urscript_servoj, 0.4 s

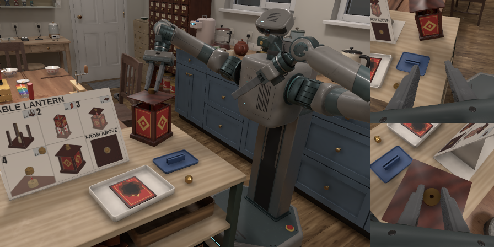R joints 131 58 -109 125 -81 60 30, 567 -210 237, 46 35 -81, 60 -80 0, 32. L joints 115 68 -74 134 -58 64 6, 417 163 305, 26 -67 -69, -93 -36 1, 50. Torso joints 571. Base. Camera 1144 849 626, -53 -74 -42, -82 57 4
servoj([2.2847, 1.0184, -1.9014, 2.1745, -1.4088, 1.0554, 0.5278]) # right
rq_move(190) # right
servoj([2.0056, 1.1936, -1.2841, 2.3467, -1.0153, 1.1184, 0.1001]) # left
rq_move(156) # left
set_torso([0.571])
set_base([0.000, 0.000, 0.0000])

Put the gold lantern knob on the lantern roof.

servoj([2.2825, 1.0192, -1.9017, 2.1713, -1.4074, 1.0566, 0.5229]) # right
rq_move(210) # right
set_base([0.000, 0.000, -0.0003])
